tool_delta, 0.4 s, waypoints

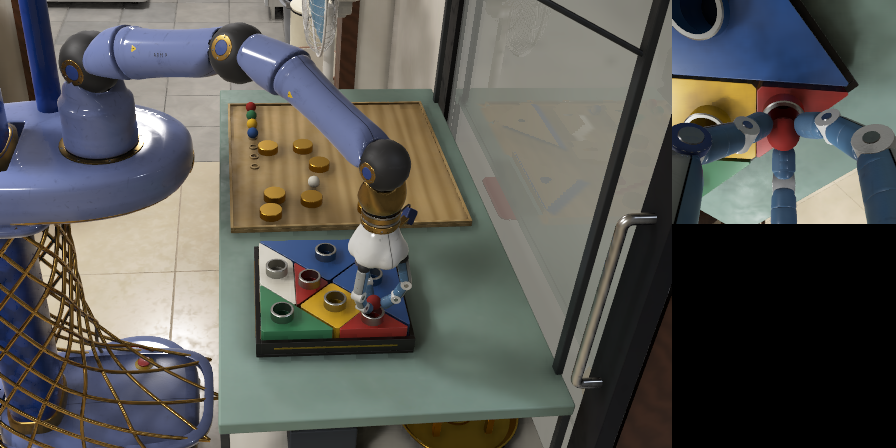R 102 865 1018, 1 100 0, 42 0 -91, 19, tips 0 -18 146, 15 9 146, -15 9 146. Base. Camera 1796, 3 58 82, 100 -5 0

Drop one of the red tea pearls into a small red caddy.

R500500510500500500505t500497500i501501500m499501500 B500500500
